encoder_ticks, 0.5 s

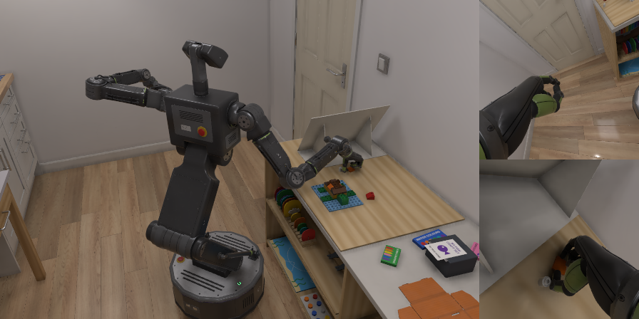R joints -2 35 29 92 29 -69 5, 403 -569 4, 0 -1 -100, 88 -47 0, 16, tips 17 25 106, 17 68 107, 6 44 69, -10 40 61, -21 40 55. L joints 66 125 -69 129 114 -46 -23, 276 423 232, 2 0 -100, -92 39 -1, 0, tips 33 -78 94, 29 -110 121, 5 -41 64, -9 -38 59, -22 -37 54. Torso joints 390. Base. Camera -1289 -952 1118, 73 44 -52, 49 -87 -5
2020,2448,2382,3098,2381,1261,2104,16,17,25,106,17,68,107,6,44,69,-10,40,61,-21,40,55,2801,3465,1261,3521,3347,1520,1789,0,33,-78,94,29,-110,121,5,-41,64,-9,-38,59,-22,-37,54,390,0,0,2048

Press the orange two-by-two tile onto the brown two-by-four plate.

2012,2473,2411,3160,2400,1189,2125,1,17,31,104,18,60,105,6,44,63,-10,41,58,-21,41,52,2801,3465,1261,3521,3347,1520,1788,0,33,-78,95,29,-109,121,5,-41,63,-9,-38,59,-22,-38,55,390,0,0,2048
